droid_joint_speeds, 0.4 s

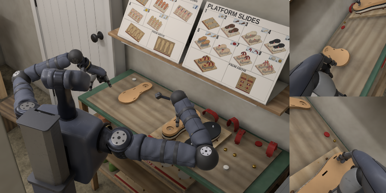R joints 116 87 -102 128 74 -72 44, 451 -351 885, 1 0 -100, 100 -1 1, 92, tips 16 -6 125, 24 100 126, 7 101 126, -10 41 66, -21 39 60. L joints 85 48 -63 114 86 -76 16, 492 110 922, 0 0 -100, -64 77 0, 63, tips 15 6 124, 15 -100 125, 6 -43 74, -10 -41 66, -22 -39 60. Torso joints 511. Base. Camera -837 -717 1991, 74 32 -59, 39 -92 -1

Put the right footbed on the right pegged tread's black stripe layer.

[0.03, -0.14, 0.08, -0.08, 0.13, -0.03, -0.06, 0.02, -0.001, -0.004, 0.001, 0.000, 0.003, 0.000, 0.000, 0.000, 0.000, 0.000, 0.000, 0.000, 0.000, 0.000, 0.000, 0.00, 0.00, 0.00, 0.00, 0.00, 0.00, 0.00, 0.34, 0.000, 0.000, 0.000, 0.000, 0.000, 0.000, 0.000, 0.000, 0.000, 0.000, 0.000, 0.000, 0.000, 0.000, 0.000, 0.001, 0.000, 0.000, 0.000]
